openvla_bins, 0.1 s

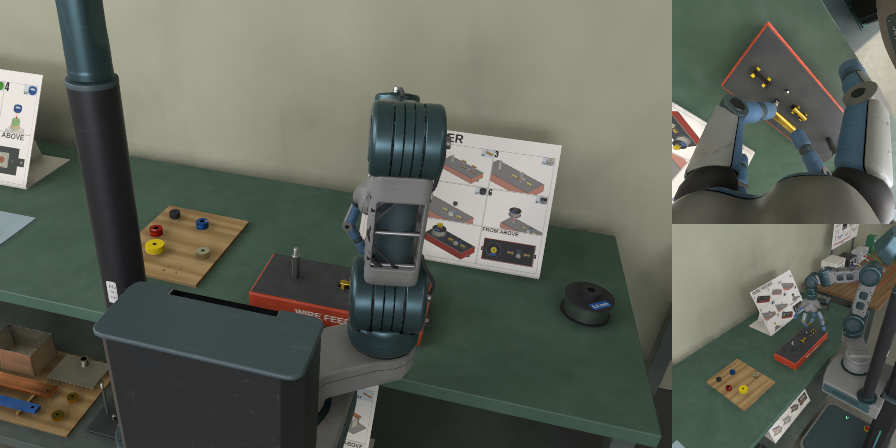R 80 48 1206, -6 85 52, -97 -18 19, 35, tips 0 -27 157, 97 0 156, 0 27 157, -98 0 156. Base. Camera 816, 5 -85 -52

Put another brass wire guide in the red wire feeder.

141 138 130 128 128 128 32 128 128 128 128 128 128 128 128 128 128 128 128 128 128 128
